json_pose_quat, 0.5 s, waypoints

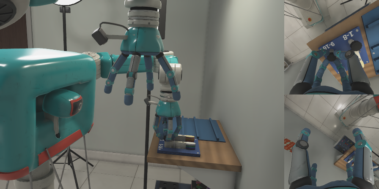R 405 -141 257, 0 0 -100, 0 100 0, 126, tips 0 -73 123, 72 0 123, 0 72 123, -72 0 123. L 408 166 46, 0 0 -100, -40 92 0, 20, tips 0 16 123, 17 0 124, 0 -17 123, -17 0 124. Base. Camera 546 -604 355, -28 94 -21, 96 29 3
{"right": {"position": [0.405, -0.141, 0.257], "rotation": [0.002, 0.000, -1.000, 0.000], "gripper": 0.126, "thumb": [0.000, -0.073, 0.123], "index": [0.072, 0.000, 0.123], "middle": [0.000, 0.072, 0.123], "ring": [-0.072, 0.000, 0.123]}, "left": {"position": [0.408, 0.166, 0.046], "rotation": [0.002, -0.203, 0.979, 0.001], "gripper": 0.020, "thumb": [0.000, 0.016, 0.123], "index": [0.017, 0.000, 0.124], "middle": [0.000, -0.017, 0.123], "ring": [-0.017, 0.000, 0.124]}, "base": [0.000, 0.000, 0.000]}

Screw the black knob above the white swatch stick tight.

{"left": {"position": [0.408, 0.165, 0.047], "rotation": [0.003, -0.498, 0.867, -0.002], "gripper": 0.031, "thumb": [0.000, 0.021, 0.123], "index": [0.023, 0.000, 0.124], "middle": [0.000, -0.022, 0.123], "ring": [-0.022, 0.000, 0.124]}}
